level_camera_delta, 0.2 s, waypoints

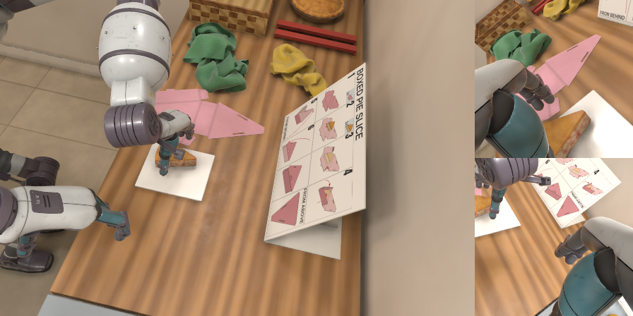R -211 599 234, -10 99 -4, 93 11 36, 119, tips 21 -14 152, 30 130 154, 6 130 155. L -78 784 548, 1 100 1, -37 1 -93, 104, tips 21 4 153, 30 -120 154, 6 -120 154. Camera 857, 9 82 56, 99 -10 0

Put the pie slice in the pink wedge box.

R499500501500500500500t500500500i500500500 L499500516500503500501t500501499i500500500m500500500
